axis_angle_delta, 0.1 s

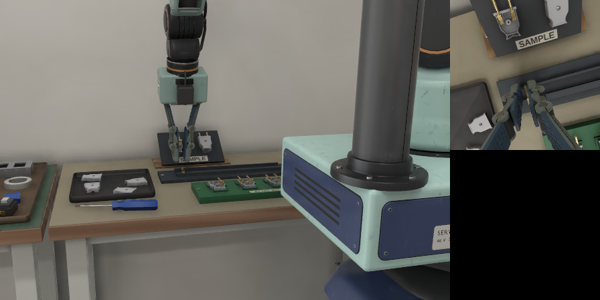R 553 220 907, 22 -1 -98, -3 -100 0, 11. Base. Camera -486 393 1179, 94 -24 -25, -25 -97 1

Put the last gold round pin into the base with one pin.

position: 0.0 0.0 -0.5; rotation: 0.00 0.00 1.00 0.5
